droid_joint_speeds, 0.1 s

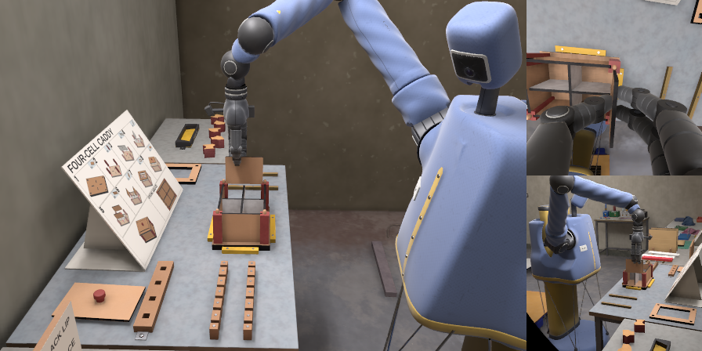R joints 145 31 -128 119 -66 36 -110, 637 -169 185, 0 -2 -100, 16 -99 2, 0, tips 0 -11 176, 15 11 177, -15 10 178. Torso joints 457. Base. Camera 392 976 671, 13 -90 -42, -99 -15 1

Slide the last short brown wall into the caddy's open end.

[-0.03, 0.01, 0.00, 0.02, 0.01, -0.04, 0.02, 1.00, 0.000, 0.000, 0.000, 0.000, 0.000, 0.000, 0.000, 0.000, 0.000, 0.000, 0.000, 0.000, 0.00]
